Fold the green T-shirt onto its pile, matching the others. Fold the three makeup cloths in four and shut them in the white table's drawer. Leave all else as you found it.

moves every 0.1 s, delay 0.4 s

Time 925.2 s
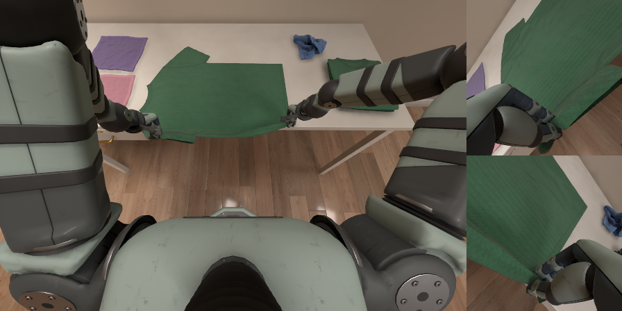C566 R558642350500599484499516599000t513531605i518544606m504543605r489538602e584536297 L433624330500599484501484401000t513468606i518456606m503456606r490461602e458515288 E500566

R500497508496500500500 L499492527497500499500
R500498509496500500500 L499494528497500500500
R500498509497500500500 L499496528497500500500
R500499509497500500500 L500497529496500500500
R500499509496500500500 L500499529496500500500
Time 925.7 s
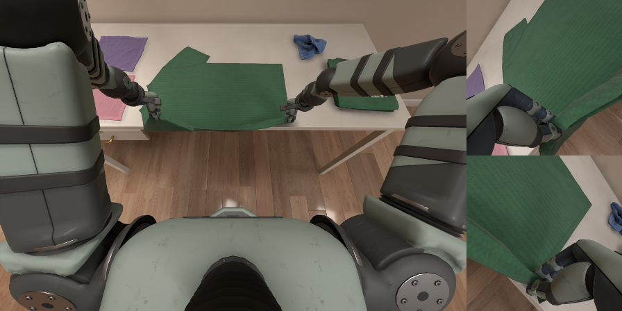C566 R558640354500597476499524597000t513531605i518544606m504543605r489538602e581536299 L433618344500597476501476403000t513468606i518456606m503456606r490461602e456517290 E500566

R500499508496500500500 L499501528497500500500
R499500508497500500500 L499502526497500500500
R499500506497500500500 L500502522498500500500
R500500504 L500501515498500500500
R500499501 L500500507
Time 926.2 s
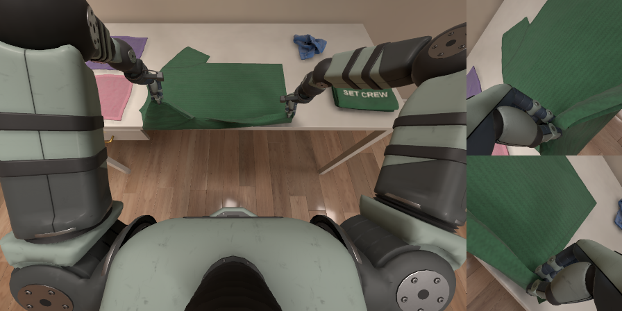C566 R558640360500595469499531595000t513531605i518544606m504543605r489538602e577539302 L433616360500595469501469405000t513468606i518456606m503456606r490461602e451525297 E500566

R500499499500500500500
hold
R500499499
hold
hold
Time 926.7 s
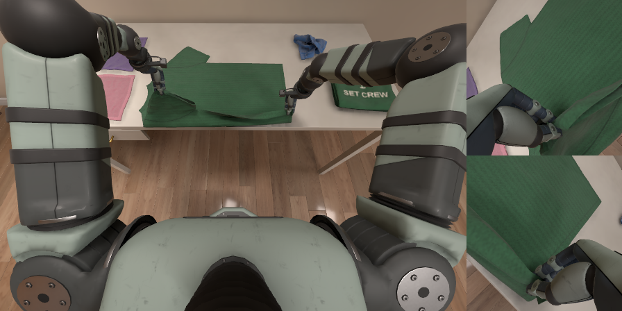C566 R558640362500594465499535594000t513531605i518544606m504543605r489538602e575540303 L433617369500594465501465406000t513468606i518456606m503456606r490461602e447531301 E500566

hold
hold
hold
hold
hold
hold
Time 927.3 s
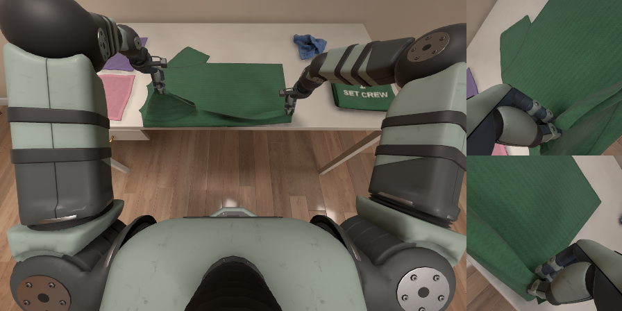C566 R558640362500594465499535594000t513531605i518544606m504543605r489538602e575540303 L433617369500594465501465406000t513468606i518456606m503456606r490461602e447531301 E500566

R500499498 L500499498
R500499497 L500499496 B502500500
R500499495 L500499495 B503500500
R500500495 L500499496 B504500500
R500500494 L500500494 B505500500
R500499493 L500500492 B507500500
R500499492 L500499492 B507500500
R500499491e505500498 L500499491 B508500500
R501499490 L500499489 B509500500
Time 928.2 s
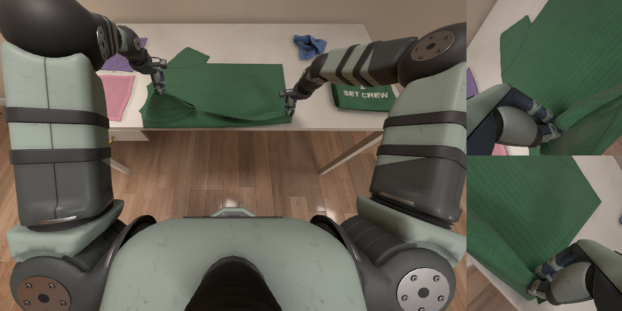C566 R558640361500594465499535594000t513531605i518544606m504543605r489538602e575539303 L433617368500594465501465406000t513468606i518456606m503456606r490461602e448529301 E500566

R500499488 L500499488 B510500500
R500500488 L500500489 B511500500
R500499488 L500499488 B512500500
R500499487 L500499486 B512500500
R500499486 L500499485 B513500500
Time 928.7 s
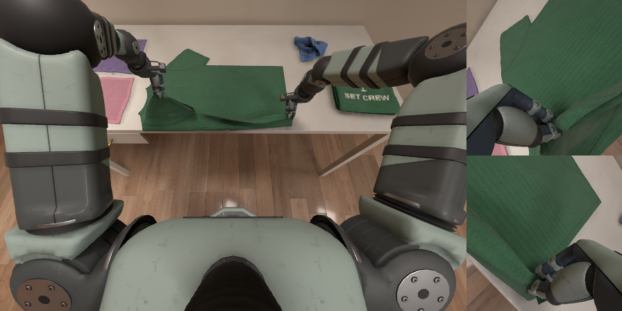C566 R558640357500594466499534594000t513531605i518544606m504543605r489538602e578538301 L433617363500594465501465406000t513468606i518456606m503456606r490461602e450526299 E500566

R500499485 L500499485 B514500500
R500499484 L500499485 B515500500
R500500485 L500500485 B515500500
R500500484 L500500483 B515500500
R500499483 L500499483e507496496 B515500500
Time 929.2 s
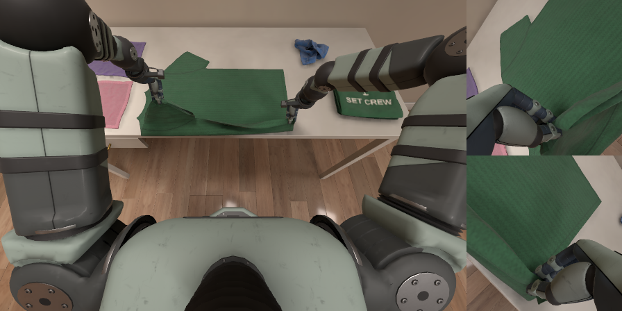C566 R558640350500594465499535594000t513531605i518544606m504543605r489538602e581535299 L433617357500594465501465406000t513468606i518456606m503456606r490461602e452523297 E500566

R500499482 L500498482 B516500500
R500499482 L500499482 B517500500
R499499483 L500500483 B517500500
R499500483 L500500483 B517500500
R500499483 L499499482 B517500500
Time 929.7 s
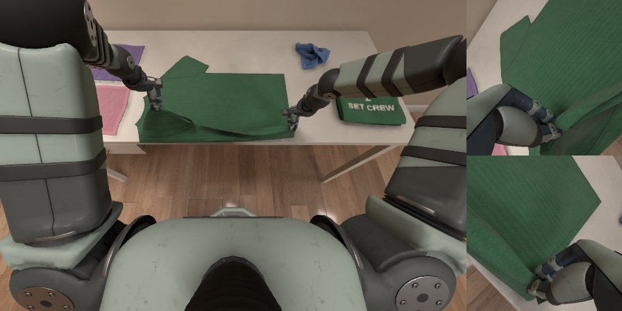C566 R558640341500594465499535594000t513531605i518544606m504543605r489538602e584533296 L433617348500594465501465406000t513468606i518456606m503456606r490461602e455519293 E500566

R500499482 L499499482 B516500500
R500499482 L500499482 B516500500
R500499482e507499495 L500499482 B517500500
R500499483 L500499483 B517500500
R500500484 L500500484 B516500500
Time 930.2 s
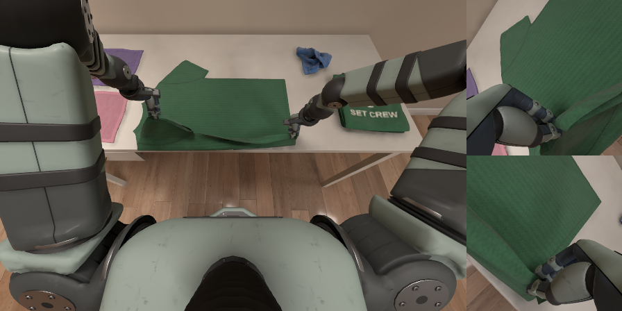C566 R558640332500594465499535594000t513531605i518544606m504543605r489538602e587530293 L433617339500594465501465406000t513468606i518456606m503456606r490461602e457516290 E500566

R500500483 L500500483 B516500500
R500499483 L499499483 B516500500
R499499484 L499499484 B515500500
R499500485 L500500485 B514500500
R500499485 L500499485 B514500500
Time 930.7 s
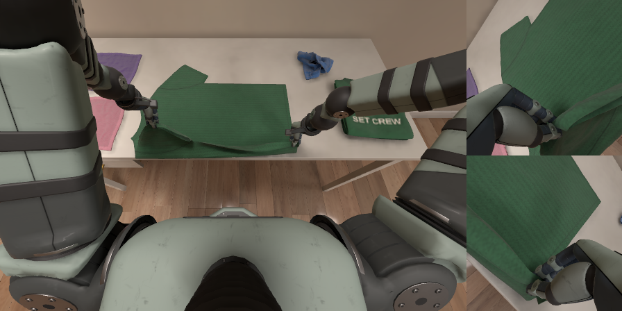C566 R558640322500594465499535594000t513531605i518544606m504543605r489538602e590529289 L433617329500594465501465406000t513468606i518456606m503456606r490461602e459513285 E500566

R500499486 L500499486 B513500500
R500499487 L500499487 B512500500
R500499488 L500499488 B511500500
R500499488 L499500488 B511500500
R500500489 L499500489 B510500500
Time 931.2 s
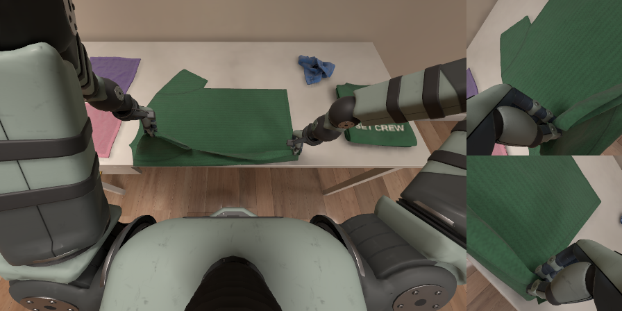C566 R558640315500594465499535594000t513531605i518544606m504543605r489538602e592528288 L433617322500594465501465406000t513468606i518456606m503456606r490461602e460510283 E500566

R500500491 L500500491 B509500500
R499499491 L500499491 B508500500
R499499492 L499499491 B507500499
R500499493 L499499492 B506500499
R500500494 L500499494 B505500500
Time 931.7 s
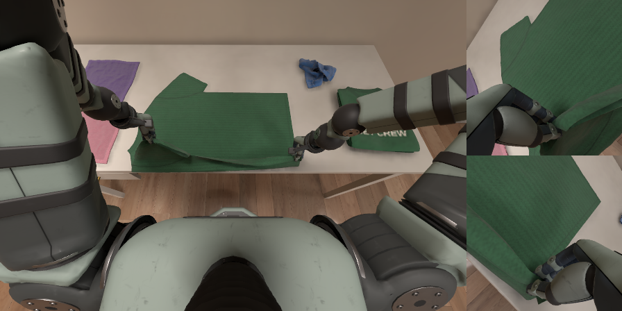C566 R558640309500594465499535594000t513531605i518544606m504543605r489538602e593528286 L433617316500594465501465406000t513468606i518456606m503456606r490461602e461509280 E500566

R500500495 L500500495 B504500501
R499499496 B503500500
L499500497
Le503502502
hold
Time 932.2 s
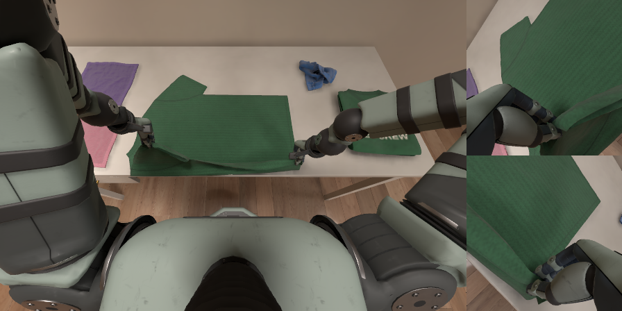C566 R558640306500594465499535594000t513531605i518544606m504543605r489538602e593527286 L433617313500594465501465406000t513468606i518456606m503456606r490461602e461508279 E500566

L500499499
R500500499
hold
hold
hold
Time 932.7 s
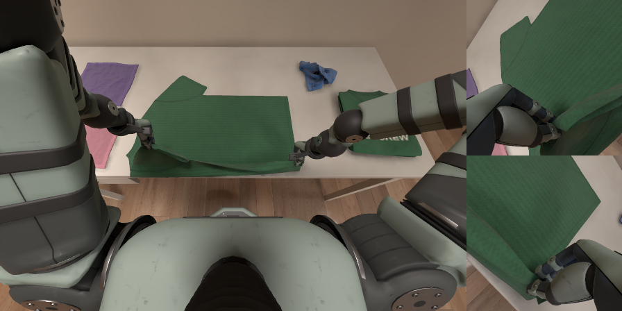C566 R558640305500594465499535594000t513531605i518544606m504543605r489538602e593527286 L433617312500594465501465406000t513468606i518456606m503456606r490461602e461508279 E500566

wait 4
R499500501499500500500 L499502506499500500500e493501503
R499501504497500500500 L499504513497500500500e487502507
R499502508495500499500 L499507521496500500500
R499502510494500499500 L498510527495500500500
R499503509494500500500 L499512529494500500500
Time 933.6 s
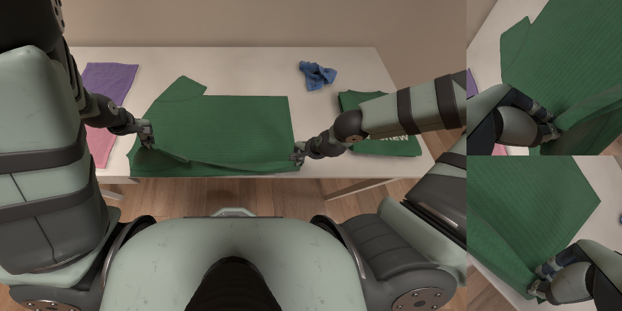C566 R558640306500594465499535594000t513531605i518544606m504543605r489538602e593527286 L433617314500594465501465406000t513468606i518456606m503456606r490461602e460508280 E500566

R499504508494500500500 L499513528494500500500
R500504508493500500500 L499515526493500500500
R500504508493500500500 L499518524493500500500
R499505508493500500500 L499520523494500500500
R499506507493500500500 L500522522494500500500
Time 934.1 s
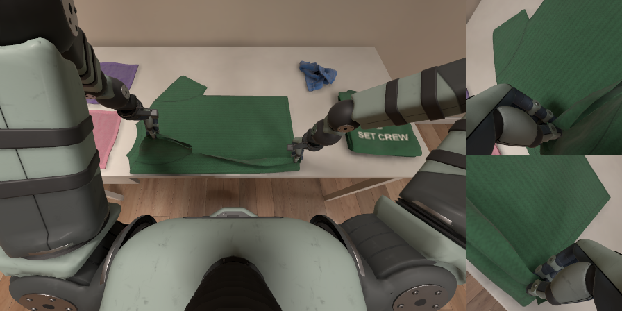C566 R557642310500589455500545589000t513531605i518543606m504543605r489538602e589529289 L433623327500589455501455411000t513468606i518456606m503456606r490461602e456516289 E500566

R500507506493500500500 L500525520493500500500
R500507505493500500500 L499526516493500500500
R500508504492500500500 L499527512493500500500i497525486
R500508502492500500500 L499528508493500500500
R500506501494500500500 L500524505494500500500
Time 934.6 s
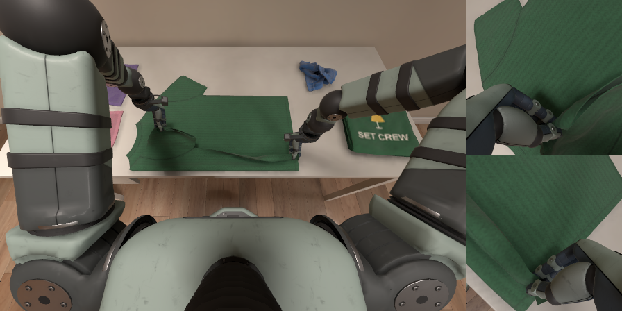C566 R558645314500582443500557582000t513531605i518543606m504543605r489538602e585532294 L433635340500582443501443418000t513468606i518456606m503457606r490461602e450530301 E500566

R500504500496500500500 L500517502495500500500i497526486
R500502499 L500508499
hold
R500499499500500500500
hold
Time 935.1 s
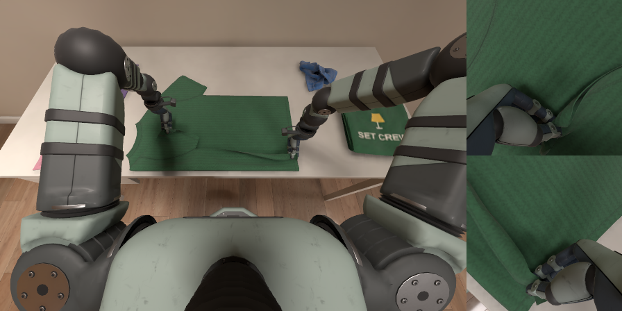C566 R558649316500574433500567574000t513531605i518543606m504543605r489538602e582537298 L433648344500574433501433426000t514467605i518455606m503458605r490461602e446546308 E500566

hold
hold
hold
hold
hold
hold
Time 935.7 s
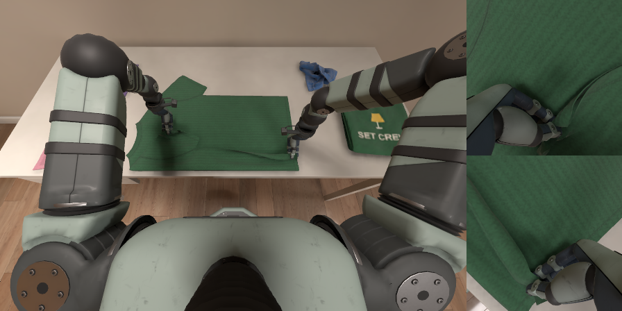C566 R558649316500574433500567574000t513531605i518543606m504543605r489538602e582537299 L433649344500574433501433426000t514467605i518455606m503458605r490461602e446547308 E500566

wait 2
Rt504536481i497480490m500493496r499503501 L500499501t504466480i498521489m501507495r499497500
R500498499t501512495i499500499m500507500r499514502 L500498503t500489494i499501498m500492499r499488501
R500498500t500487499i499520500m500523501r499526502 L500497503t499515500i500482500m500480501r499475501
R500498500t500478499i500527500m501525500r499528500 L499497502t499525499i500479499m500478500r500475501
Rt500472499i499525498m501521499r501518499 L500498501t500530500i500478498m501482500r501484499
R499498499501500500500t500484499i500513498m500509499r501509498 Lt500517500i500487499m500488500r501491499
R499499499t500495500i500503499 L500500499t500506500i500495500m500494500r501494499
hold
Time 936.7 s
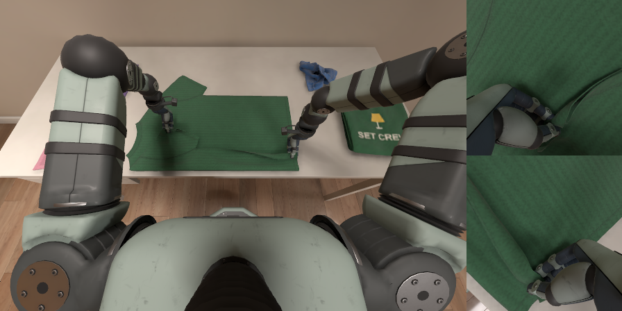C566 R558648316500574433500567574012t513529604i518552606m503556606r488556604e582537299 L433648346500574433501433426011t513470604i518447606m503445606r488445604e445547308 E500566

Lt500499500
hold
hold
hold
hold
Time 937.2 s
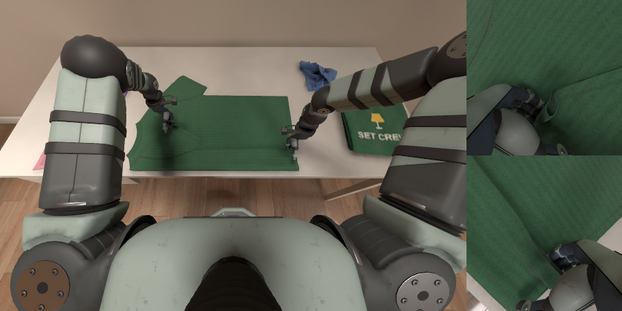C566 R557648316500574433500567574048t513509605i518570605m503570605r489570602e582537299 L433648346500574433501433426048t513492605i518431606m503431605r490430602e445547308 E500566

L500500498
hold
Lm500498500
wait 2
R500493500503500500500 L500495500504500499500
R500487502507500500500 L500490502507500500500i500500499
R500482508511500500500 L501483508511500500500
R500482515514500500500 L502480514514500500500m500501500
R500486518515500500500 L501484515515500500500i500500501
R500491520515500500500 L501490513515500500500i500500501
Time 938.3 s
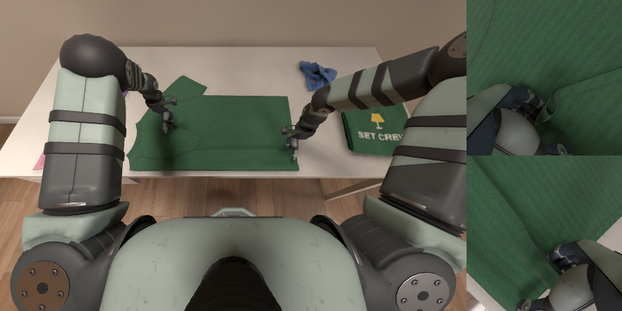C566 R557646317500578437500563578048t513509605i518570605m503570605r489570602e583534296 L433646347501578437501437422049t513491605i518430605m503429605r490430602e446544307 E500566

R500495525515500500500 L502492514515500500500
R500496530515500500500 L502493516515500500500
R500496533513500500500 L502494517514500500500
R500496535512500500500e500509506 L502494517512500500500
R500497535511500500500 L502494517511500501500
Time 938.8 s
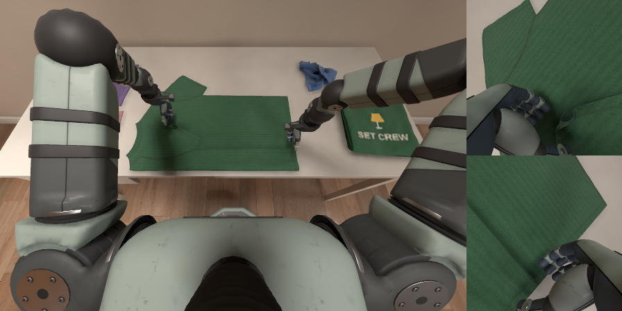C566 R557640327500591458500542591048t513509605i518570605m503570605r489570602e585529293 L434640355501591458501458409049t513491605i518431606m503430605r490430602e448536304 E500566

R501498534510500500500 L503495517510500501500
R500498535510500500500 L503496517509500500500
R500498536510500500500 L502496517509500500500
R500498535509500500500 L501496516509500500500
R500498533509500500500 L502496516509500500500
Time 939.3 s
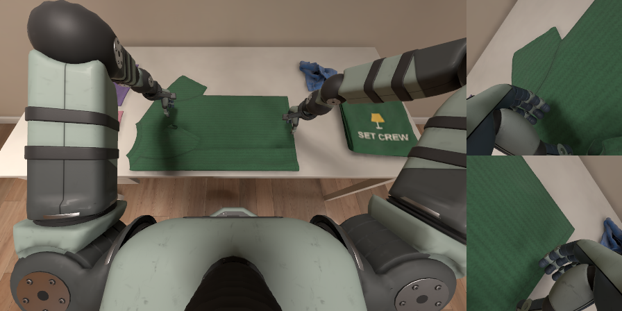C566 R558639347500598480500520598048t513509605i518570605m503570605r489570602e585533295 L435637365500598480501480402048t513491605i518431606m503430605r490430602e450535304 E500566

R500499526507500500500 L502497512507500500500
R500499519505500500500 L502497509505500500500
R500499510503500500500 L500498504503500500500
R500499502
L499499498
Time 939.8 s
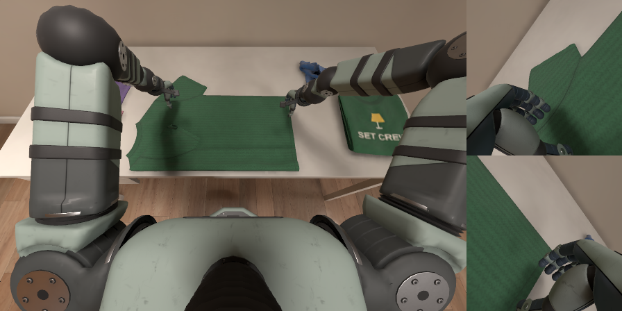C566 R558638366500600496499504600048t513509605i518570605m503570605r489570602e581539300 L436635375500600497501497400048t513491605i518431606m503430605r490430602e450537304 E500566

hold
L500499499
R500499499
B503501500
B512504500
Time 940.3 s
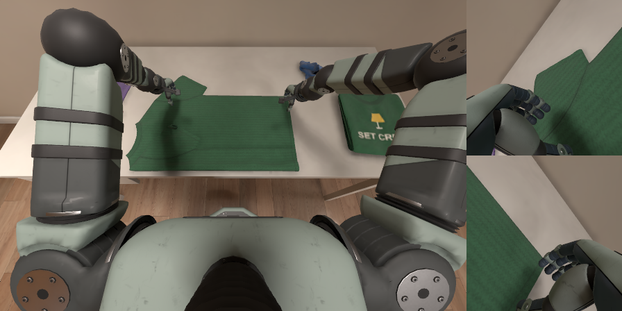C566 R558638371500600500499500600048t513509605i518570605m503570605r489570602e581540301 L436634377500600500501500400048t513491605i518431606m503430605r490430602e450537305 E500566

B524508501
B533511501
B537512501
B536512501
B528509501
